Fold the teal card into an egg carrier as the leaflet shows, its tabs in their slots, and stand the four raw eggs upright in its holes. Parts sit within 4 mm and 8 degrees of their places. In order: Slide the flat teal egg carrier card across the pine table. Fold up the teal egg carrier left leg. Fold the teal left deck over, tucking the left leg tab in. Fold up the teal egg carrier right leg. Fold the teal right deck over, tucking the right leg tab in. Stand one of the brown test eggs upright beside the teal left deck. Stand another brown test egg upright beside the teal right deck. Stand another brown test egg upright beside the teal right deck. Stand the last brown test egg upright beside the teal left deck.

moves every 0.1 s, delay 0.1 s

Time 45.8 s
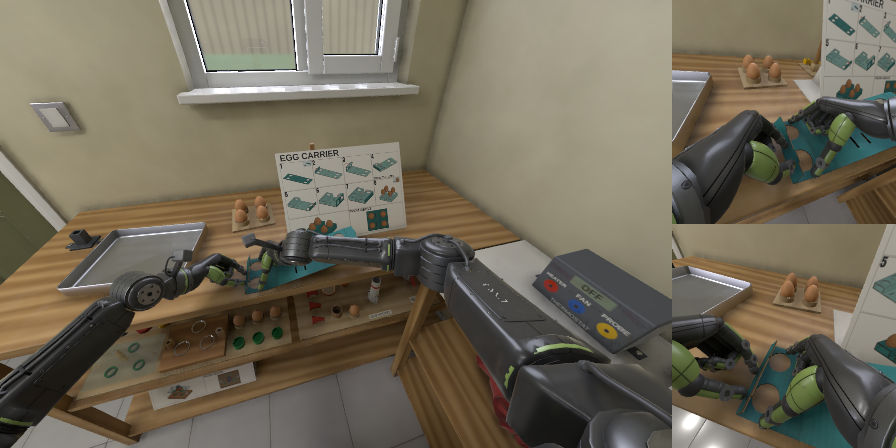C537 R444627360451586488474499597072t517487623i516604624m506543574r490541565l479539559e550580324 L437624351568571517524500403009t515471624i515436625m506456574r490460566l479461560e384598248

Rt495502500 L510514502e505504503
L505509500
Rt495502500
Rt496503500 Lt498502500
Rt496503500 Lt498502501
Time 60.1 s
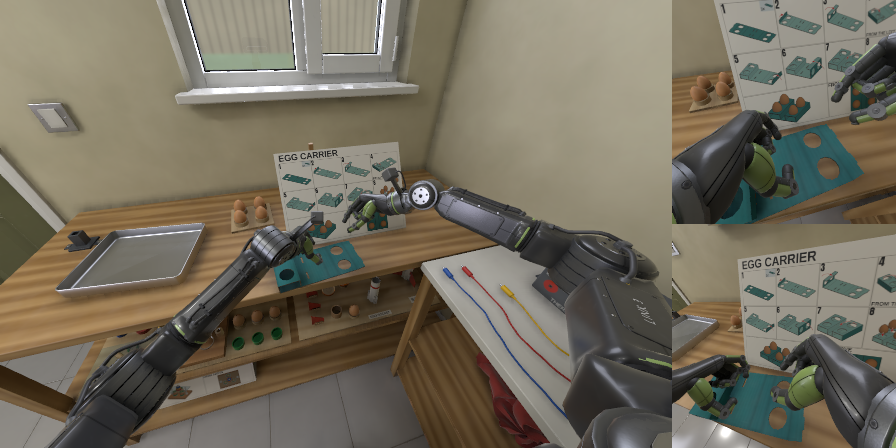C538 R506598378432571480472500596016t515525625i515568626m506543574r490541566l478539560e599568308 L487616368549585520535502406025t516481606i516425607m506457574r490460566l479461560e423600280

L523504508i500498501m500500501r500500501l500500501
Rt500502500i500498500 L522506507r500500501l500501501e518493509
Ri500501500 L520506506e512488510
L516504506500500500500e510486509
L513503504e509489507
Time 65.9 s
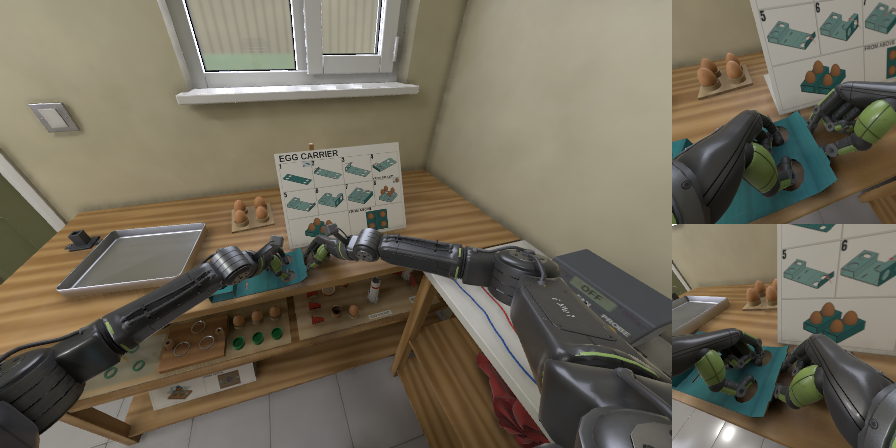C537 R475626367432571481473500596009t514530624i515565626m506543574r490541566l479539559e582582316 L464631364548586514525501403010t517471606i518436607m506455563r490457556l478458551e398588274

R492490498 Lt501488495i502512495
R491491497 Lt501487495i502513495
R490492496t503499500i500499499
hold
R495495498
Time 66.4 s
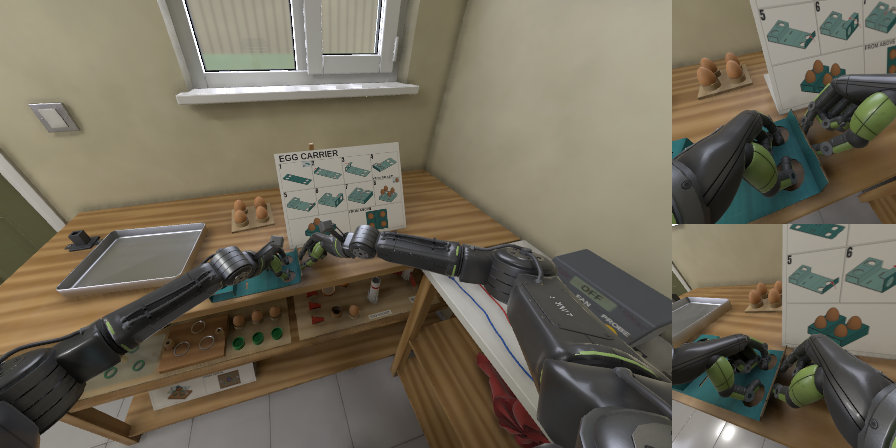C537 R472623366432571481474501597010t514529625i515565625m506543574r490541566l479539559e580582317 L464631364548587513525501403010t518471606i518436607m506455563r490457556l478458551e398588274

R503498500t504500500
R511501502t503501500i500499500 Lt500490496i501510496
R515505503t502506499i501496499m500500499 L502502498t500497499i500503499
R515507503t501510497i501493498m500500497r500500497l500500498 L501498498t500501500i500499500
R510505502t500499500i500501501m500500501r500500501l500500501 L500491498t500504501i500497500e497493501
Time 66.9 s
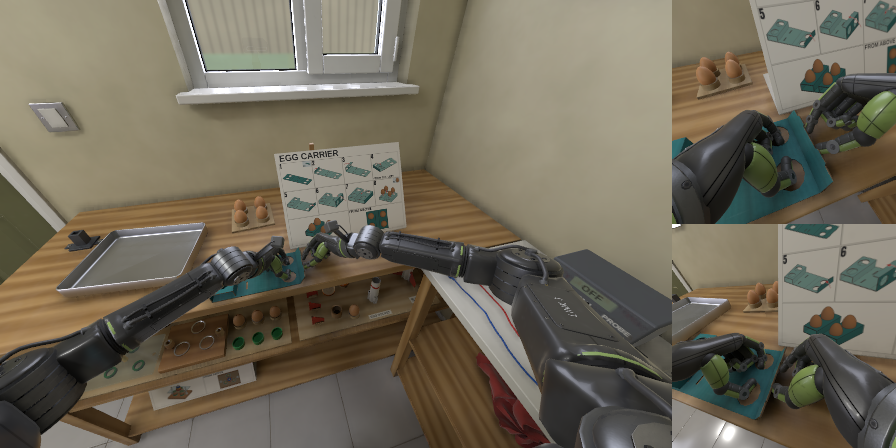C538 R476625367432571481473500596008t515530624i515563625m506543574r490541566l479539559e583581315 L465632364548587513525501403010t517471607i518436607m506455563r490457556l478458551e398588274

Rl500500501 L496484498t500506501i500494500
Rm500500502r500500502 L486483495t499505500i499494500m500501505r500502503l501502502
L478487492m500502507l500501503
L476491492500501500500m500502507r500502507l501502506
L482493494m500500506r500500504l500501503
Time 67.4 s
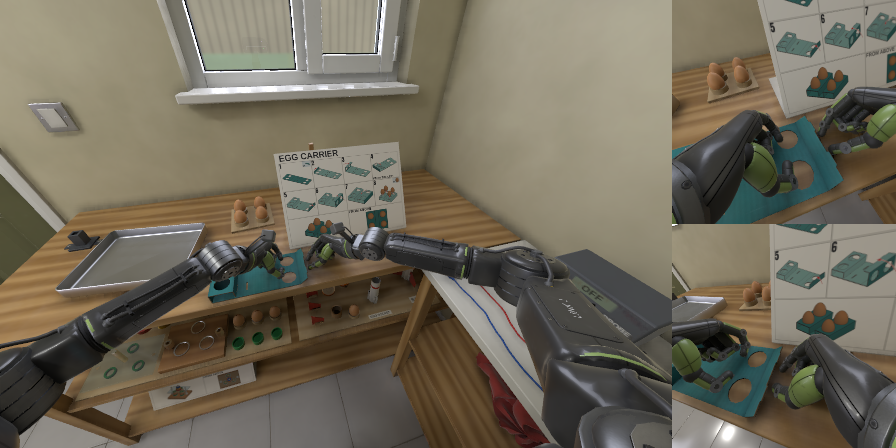C538 R478626367432571481473500596009t515529624i516564626m506543574r490541566l479539560e584581315 L459626362548587513525500403018t517477607i517430607m506457567r490459558l478459553e394585272

L490496496m500499504r500500503l501502503
Lm500499503r500500502l501501503
hold
Lm500500501r500500502
Lr500500502
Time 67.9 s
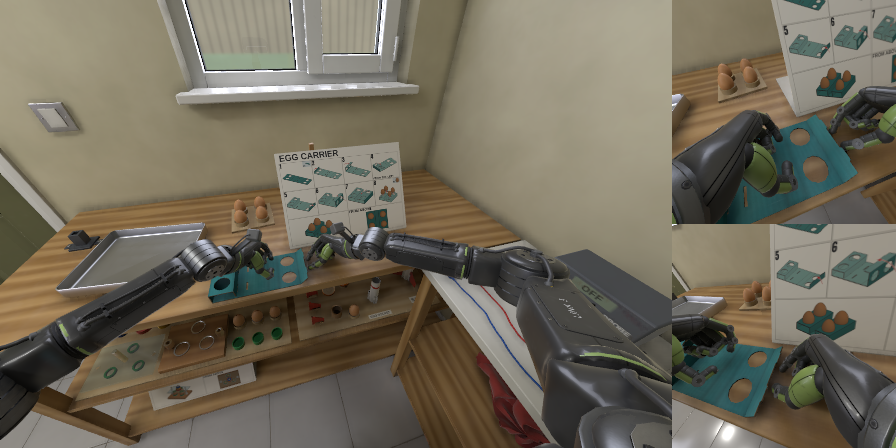C538 R479626368432571481473500596010t515529624i516564626m506543574r490541566l479539560e584581315 L455624361548587512524500403019t517477607i517429607m506457574r490459564l479462559e390584269

Lt501502504i499496506
Lt501511513i497486515
Lt501523517i498473516
Lt499529512i500471509
Lt500524503i501482501
Lt498513499i501493499
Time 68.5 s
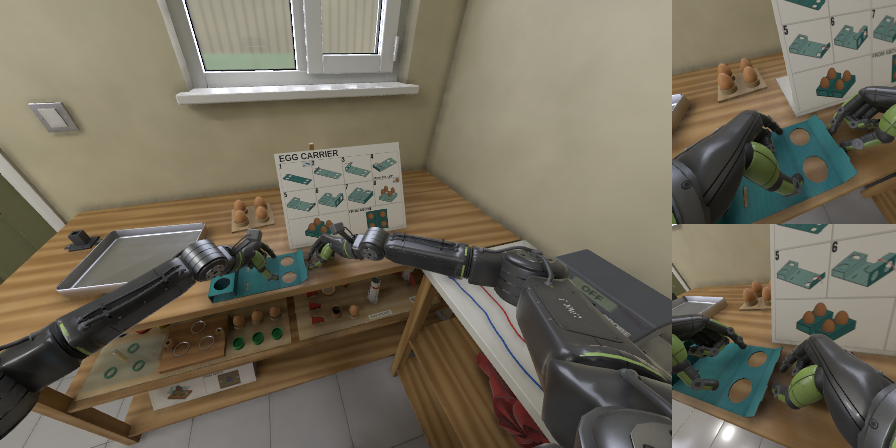C538 R479626368432571481473500596010t515529624i516564626m506543574r490541566l479539560e584581315 L455624361548587512524500403055t517499624i515402625m506457574r490459566l479462559e390584269

Li500498500
hold
hold
hold
L498504499
R499499498 L496509498
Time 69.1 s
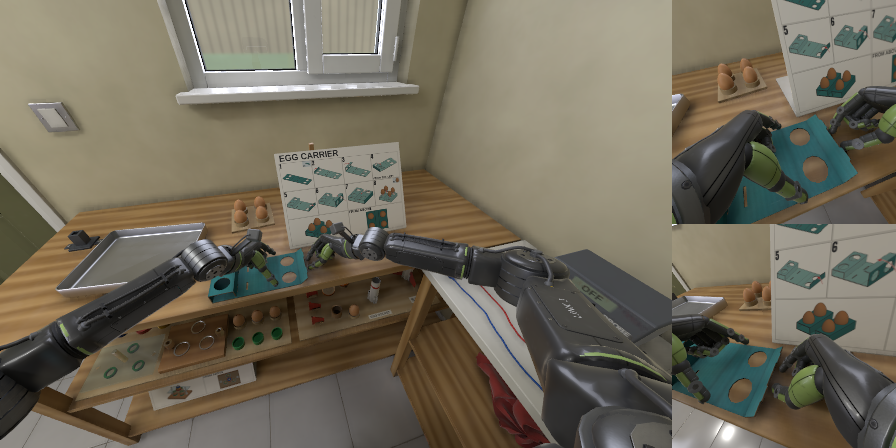C538 R479626368432571481473500596010t515529624i516564626m506543574r490541566l479539560e584581315 L455625361548587512524500403071t515512623i515394624m506457574r490459566l479462559e390584269

R493498497 L497512498
R487497495500499500500e491499505 L499512498
R487491495 L500508499
R490484496
R490481497 Lt497499500
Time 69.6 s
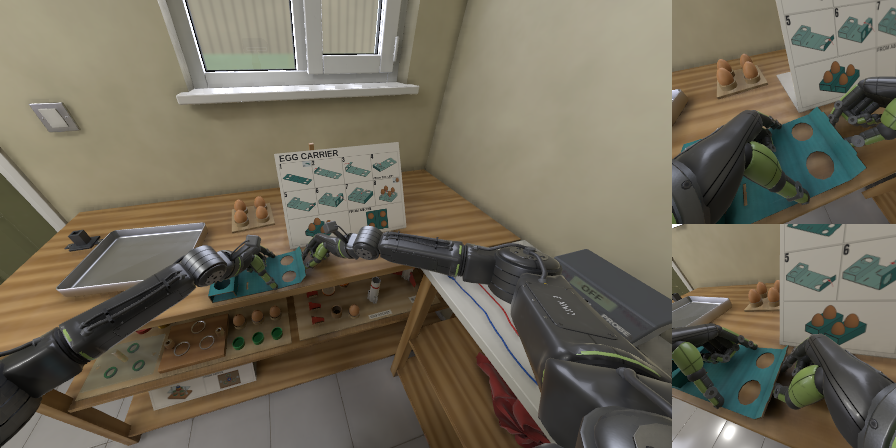C537 R474623366432571481472500596010t515529624i515564626m506543574r490541566l479539560e582581316 L453628361549586513524501403073t517513623i516394624m506457574r490459566l479462559e390585269

R489482497
R488483496 Lt496498500i498500500
R486484495
R485486495i499501499
R485489495 Lt496497501
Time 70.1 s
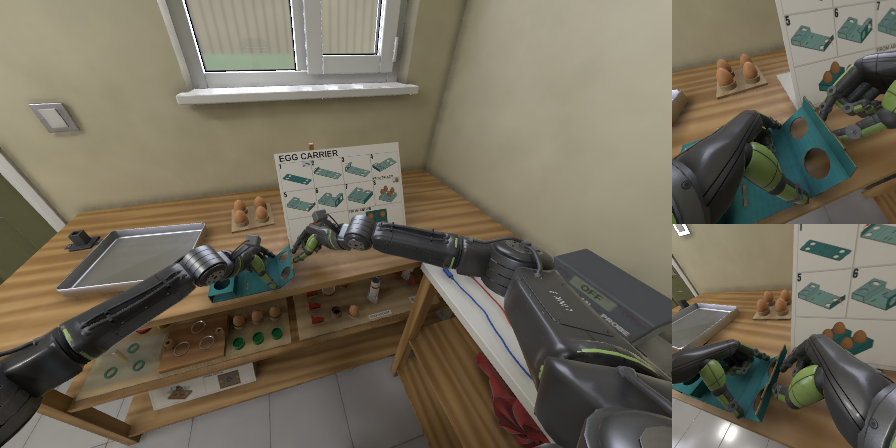C537 R468615365432571481473500596010t515529624i515564626m506543574r490541566l479539560e579579319 L453628361549586513524501403073t516513622i515394624m506457574r490459566l479462559e390585269

R490493497
hold
hold
R500500499i500500501 Lt495497500
hold
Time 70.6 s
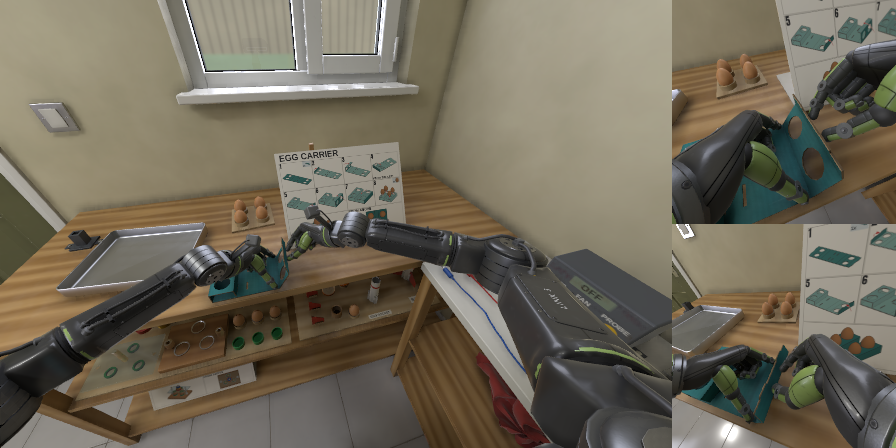C537 R465612364432571480472500596010t514529624i515564625m506543574r490541566l479539560e576578320 L453628361549586513524501403072t516513623i515395624m506457574r490459566l479462559e390585269

R501501499 Li498500500
R509508498 Lt495496500
R518515498 L500505498
R525520497 L501496498e499495501
R527522497 L504487500t494495500e500491504
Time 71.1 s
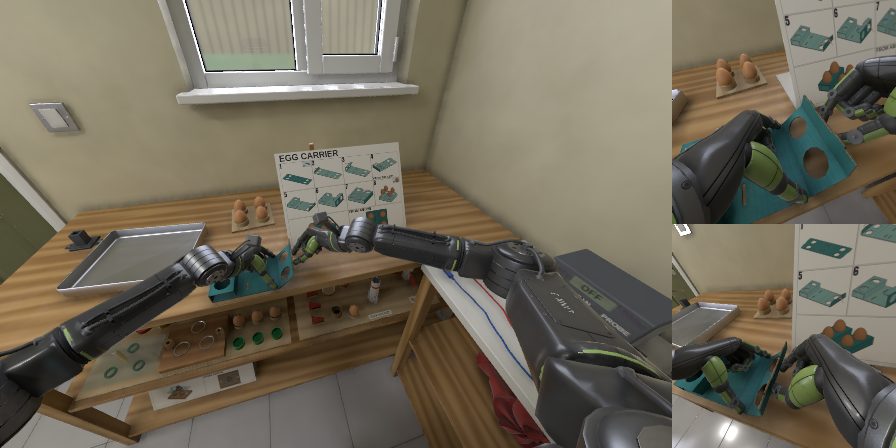C537 R471617363432571481472500596010t515529624i515565626m506543574r490541566l479539560e580579318 L454628361549586512524500403072t515512622i515393623m506457574r490459566l479462559e390585269

R525521497 L514486503t497496500i500501500e506495509
R520517496 L522491503t502502501i501500500e511500511
R511509497 L517502502t504504501e510503508
L507511501t504504500
R500500499 L501516500i501500500
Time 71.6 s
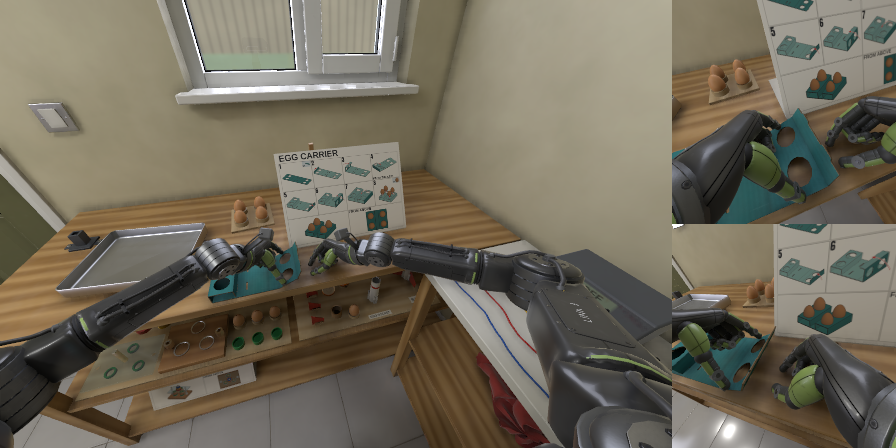C538 R481626362432571481472500596010t515529624i515565626m506543574r490541566l479539560e588581312 L460626362548587512524500403071t514512623i515394623m506457574r490459566l479462559e393584272

R498499499 L500515499
R493499497 L500511498
R488498496 L500510498499500500500
R487495497
R489491497e494498504 Lt496498500i498501500
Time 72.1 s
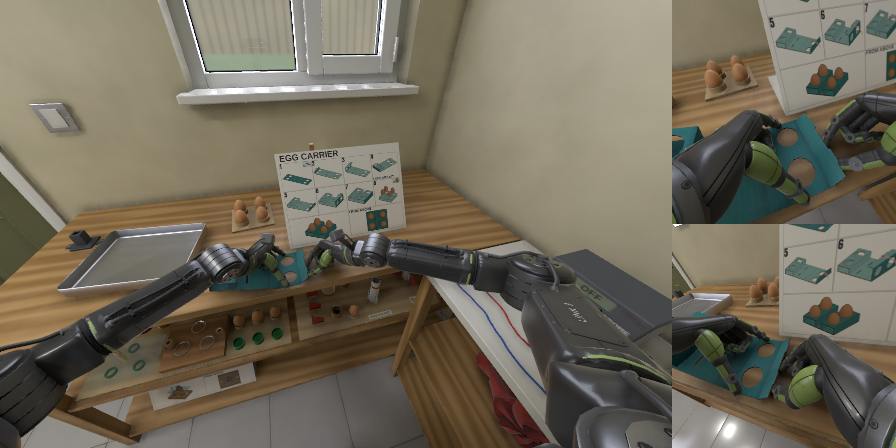C537 R478626362432571480472500596010t515529624i515565626m506543574r490541566l479539560e586583314 L461628363549586513524501403074t518514622i517394623m506457574r490459566l479462559e395586273

R488491496e492498505 Lt496497501
R485492496e491501504
R483495495t501501500e488504504 Lt496496501i498501500
R481499494e487506504 Lt496495501
R483508494e488510502 Li498503501
